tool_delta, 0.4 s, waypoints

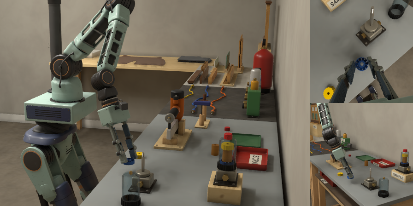R -88 573 1605, 33 91 -26, -62 0 -78, 41. Camera 636, 0 23 97, 100 -1 0

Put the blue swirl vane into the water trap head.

R590533443499500503496
